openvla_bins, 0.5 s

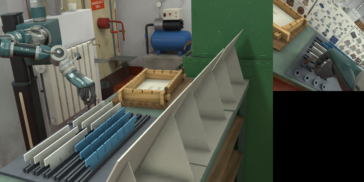R -200 44 1322, 9 94 33, 89 8 -46, 5, tips 16 35 124, 23 53 125, 7 58 126, -10 40 59, -21 40 53. Base. Camera 551, -7 -94 -34

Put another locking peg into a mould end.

135 55 129 128 120 125 0 127 130 128 128 128 128 128 127 128 128 129 127 128 129 127 128 128 128
